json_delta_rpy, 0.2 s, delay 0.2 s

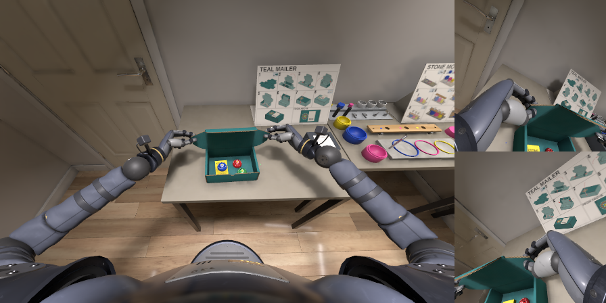R 548 -160 161, 22 92 -32, 97 -23 0, 0, tips 15 39 124, 24 51 125, 7 53 126, -10 42 56, -22 42 51. L 526 133 161, 34 -89 -31, -93 -36 0, 0, tips 14 -40 124, 24 -52 125, 6 -54 125, -10 -43 56, -22 -42 51. Base. Head 0 53. Camera 124 0 604, 61 0 -80, 0 -100 0

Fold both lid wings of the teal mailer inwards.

{"right": {"position": {"x": -9.6, "y": 6.7, "z": -0.1}, "rotation": {"roll": -0.2, "pitch": -0.1, "yaw": -8.1}, "thumb": {"thumb_x": 1.1, "thumb_y": -0.1, "thumb_z": 0.4}, "middle": {"middle_x": -0.3, "middle_y": -0.6, "middle_z": -1.2}, "ring": {"ring_x": 0.5, "ring_y": 1.6, "ring_z": -0.6}}, "left": {"position": {"x": -9.5, "y": -7.7, "z": 0.7}, "rotation": {"roll": 0.0, "pitch": 0.1, "yaw": 8.4}, "thumb": {"thumb_x": 1.2, "thumb_y": 1.1, "thumb_z": 0.0}}}
